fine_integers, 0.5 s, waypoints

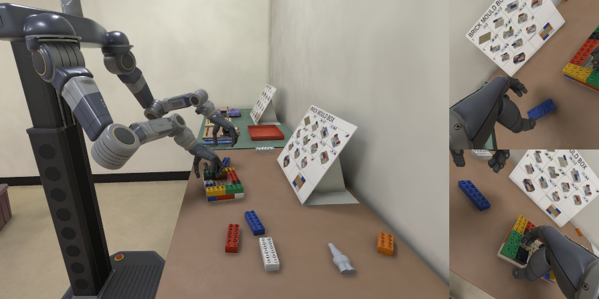R 455 -21 45, 0 -1 -100, 99 12 0, 59, tips 15 10 124, 24 83 125, 6 83 125, -10 40 66, -21 39 59. L 519 181 107, 0 0 -100, -99 17 0, 59, tips 15 -10 124, 24 -83 125, 6 -83 125, -10 -40 66, -22 -39 60. Base. Camera 553 -962 465, -3 95 -32, 100 2 -3
45541,-2133,4540,20770,23521,-109,5870,1512,953,12427,2366,8321,12539,617,8325,12512,-989,4031,6579,-2147,3883,5933,51912,18126,10657,20275,-23980,-10,5856,1502,-986,12403,2418,-8344,12524,615,-8342,12496,-983,-4039,6576,-2160,-3876,5961,0,0,0

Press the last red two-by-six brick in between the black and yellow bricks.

46642,-5751,7576,20963,23350,-116,5881,1438,970,12421,2360,8302,12533,619,8288,12506,-991,4034,6596,-2126,3883,5939,51924,18124,10641,20281,-23987,-21,5838,1507,-975,12403,2416,-8364,12524,612,-8348,12492,-988,-4125,6591,-2139,-3872,5967,4,-5,1
